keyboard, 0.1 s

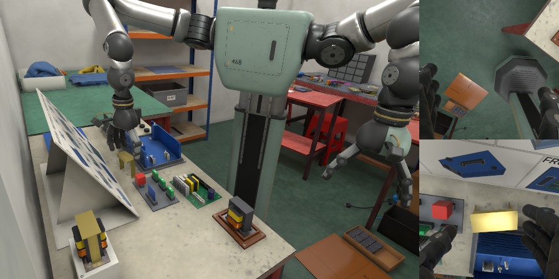R -241 402 721, -1 100 0, -75 0 66, 87, tips 0 -53 145, 23 51 146, 0 52 146, -23 51 147. L 358 305 456, 0 100 0, -90 0 43, 126, tips 0 76 145, 23 -74 147, 0 -74 147, -23 -74 147. Base. Camera 495, 3 43 90, 100 -6 0

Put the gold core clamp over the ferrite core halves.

R> a2 f2 w2 x2 thumb 0 1 1 index 0 -1 0 middle 0 -2 0
